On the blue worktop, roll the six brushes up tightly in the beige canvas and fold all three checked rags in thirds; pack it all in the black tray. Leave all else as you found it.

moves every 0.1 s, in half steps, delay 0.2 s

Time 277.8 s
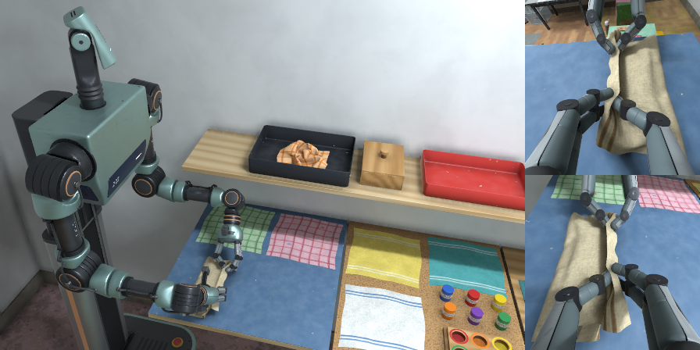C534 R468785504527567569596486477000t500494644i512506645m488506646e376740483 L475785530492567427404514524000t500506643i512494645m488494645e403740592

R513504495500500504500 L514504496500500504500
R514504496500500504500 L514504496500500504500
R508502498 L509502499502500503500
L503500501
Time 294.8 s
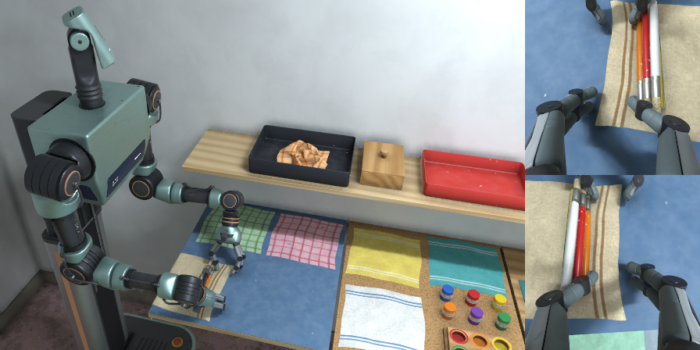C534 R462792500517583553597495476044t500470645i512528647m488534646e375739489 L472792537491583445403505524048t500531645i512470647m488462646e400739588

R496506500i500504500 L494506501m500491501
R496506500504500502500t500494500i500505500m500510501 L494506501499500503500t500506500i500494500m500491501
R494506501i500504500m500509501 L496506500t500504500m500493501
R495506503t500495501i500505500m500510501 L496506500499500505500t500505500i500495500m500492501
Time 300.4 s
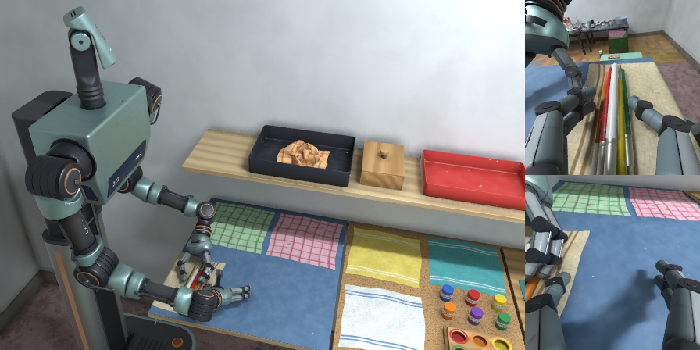C534 R476792514525557578597489477121t500430646i512568647m488569647e386739485 L446791524486547413404515523044t500530645i512470647m488469647e382736593

hold
hold
Rt500501500
hold
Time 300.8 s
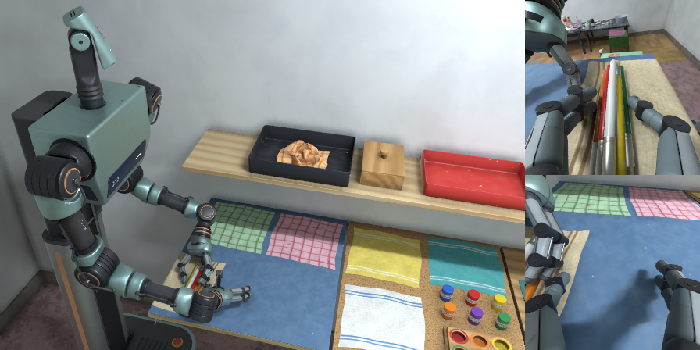C534 R476792514525557578597490477121t500430645i512568647m488569647e387739485 L446792524487547413404516524044t500531645i512470646m488470647e382736593

hold
L498498501
L497498502
hold
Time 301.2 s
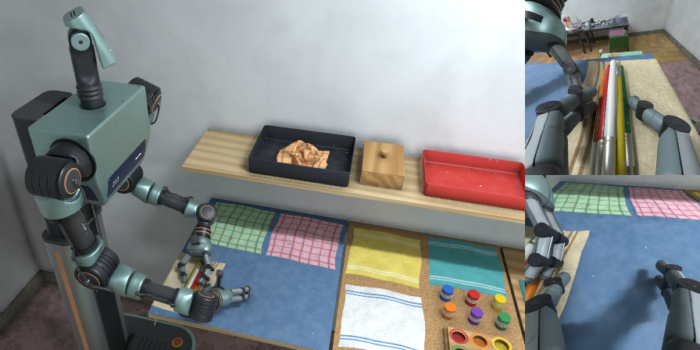C534 R476792514525557578597490477121t500430645i512568647m488569647e387739485 L446792524487547413404516524044t500531645i512470646m488470647e382736593

hold
hold
R500504500t500501501
R502504499
R503504498t500502501
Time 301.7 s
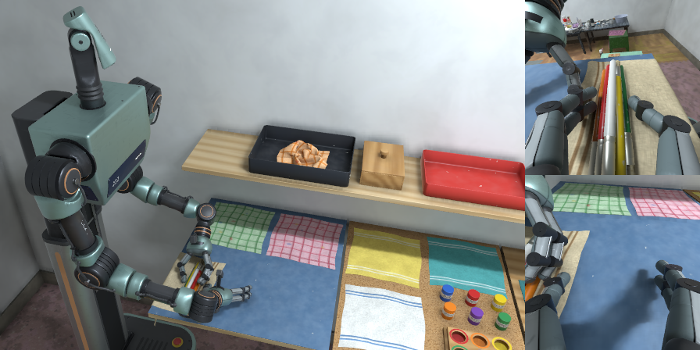C534 R476792514525557578597490477121t500430645i512568647m488569647e387739485 L446792524487547413404516524044t500531645i512470646m488470647e381736593

R506504499
R508502498t500504501
R510502497
R511504496t500505502
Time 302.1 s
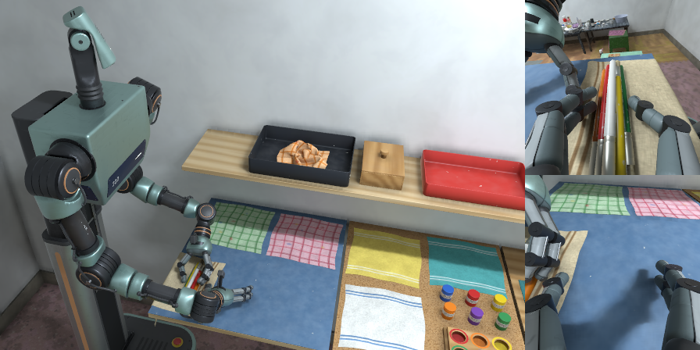C534 R477792514525557578597490477123t500428645i512568647m488569647e388739484 L446792524487547413404516524044t500531645i512470646m488470647e381736593

R511504496
R511502496t500506502
R511502496
R511504496t500506501
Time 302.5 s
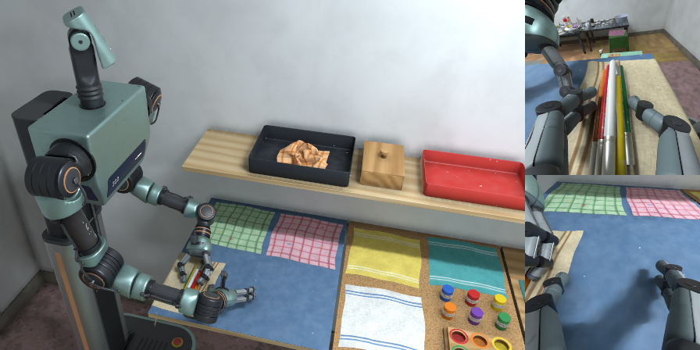C534 R480792513525557579597490477122t500429645i512568647m488569647e391738484 L446792524487547413404516524044t500531645i512470646m488470647e381736593

R513504495t500506501
R513504495
R513504495
R513504495495502496500
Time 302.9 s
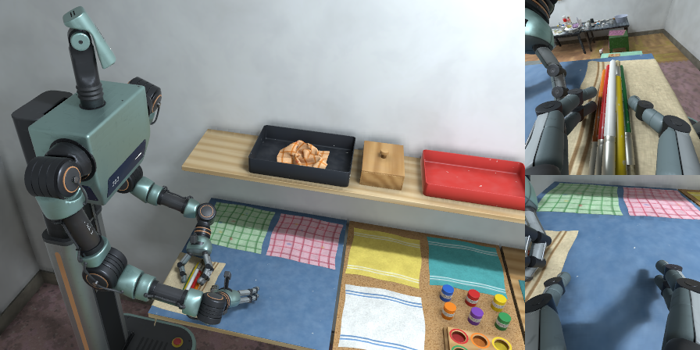C534 R483792512524557579597490477120t500431645i512568647m488569647e394738483 L446792524487547413404516524044t500531645i512470646m488470647e381736593

R513502495
R511504496
R512504497496500498500
hold
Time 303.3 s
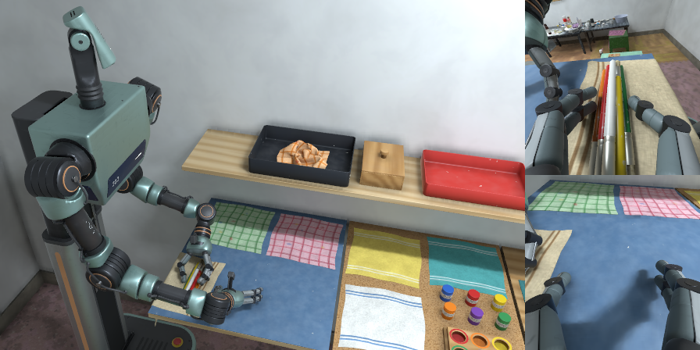C534 R485792512525557578597490476120t500431645i512568647m488569647e396737482 L446792524487547413404516524044t500531645i512470646m488470647e381736593

R503504498
hold
hold
R499496498 L500496500501500502500t500503500i500497500m500498500
R498488497499500498500t500504502 L499494503502500503500t500504500i500495500m500496500
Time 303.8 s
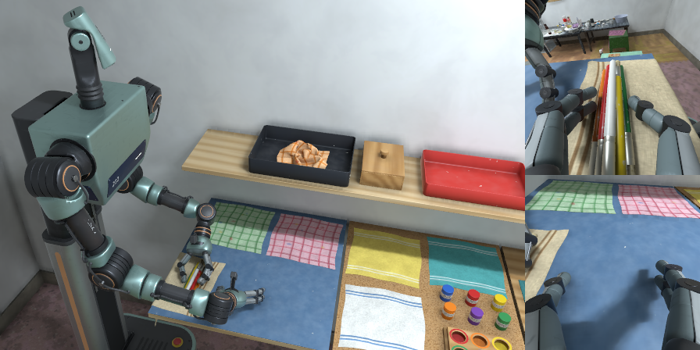C534 R487792511525558578597490476120t500431645i512568647m488569647e397737482 L446792524487547413404516524044t500531645i512470646m488470647e381736593

R494480497501500502500t500501501 L499494503t500505500i500495500m500495500
R491478496499500503500t500497500 L499494505503500501500i500496500
R484476493t500496499 L499494505504500502500t500504500i500496500m500495500
R479474491499500503500 L499494505504500502500t500504500i500496500
